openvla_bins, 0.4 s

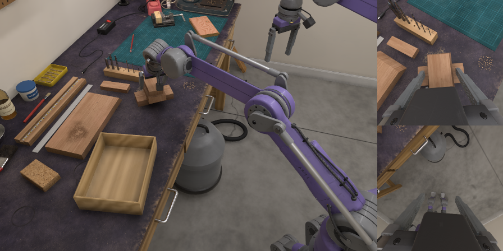R 310 -246 1019, 0 69 72, 88 -34 32, 80. L -142 -166 1166, -17 28 95, 94 -25 24, 80. Camera 803, 0 -69 -72

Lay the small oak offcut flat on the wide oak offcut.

128 128 128 128 128 128 255 130 125 118 128 128 128 255
